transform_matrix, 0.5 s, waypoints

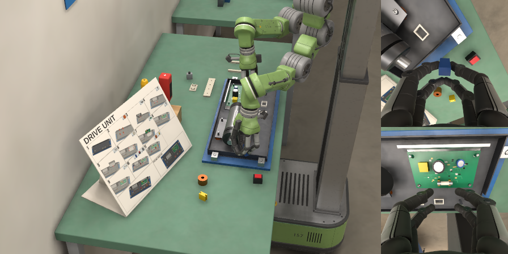R 286 153 98, -14 0 -99, 1 -100 0, 41, tips 19 -28 147, 18 29 147, -18 29 146, -18 -29 146. L 267 568 87, 8 11 -99, -73 68 2, 13, tips 18 14 145, 18 -14 146, -18 -5 145, -18 4 145. Base. Camera 145 1951 1246, 17 -78 -61, -98 -20 -2
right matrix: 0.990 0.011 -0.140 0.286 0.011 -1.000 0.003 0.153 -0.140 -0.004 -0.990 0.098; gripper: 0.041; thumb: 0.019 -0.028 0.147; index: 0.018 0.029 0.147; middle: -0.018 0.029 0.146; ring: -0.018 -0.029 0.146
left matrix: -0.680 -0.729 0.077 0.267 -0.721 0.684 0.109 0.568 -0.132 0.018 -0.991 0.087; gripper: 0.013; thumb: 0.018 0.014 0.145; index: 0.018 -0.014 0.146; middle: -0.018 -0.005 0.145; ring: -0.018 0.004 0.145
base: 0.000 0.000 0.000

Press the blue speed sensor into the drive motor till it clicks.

right matrix: 0.990 0.002 -0.138 0.287 0.002 -1.000 0.006 0.153 -0.138 -0.006 -0.990 0.098; thumb: 0.019 -0.029 0.147; index: 0.018 0.028 0.147; middle: -0.018 0.028 0.146; ring: -0.018 -0.028 0.146
left matrix: -0.057 -0.998 -0.002 0.255 -0.988 0.056 0.143 0.545 -0.142 0.010 -0.990 0.086; gripper: 0.000; thumb: 0.018 -0.019 0.125; index: 0.018 0.031 0.113; middle: -0.018 0.037 0.109; ring: -0.018 -0.038 0.109
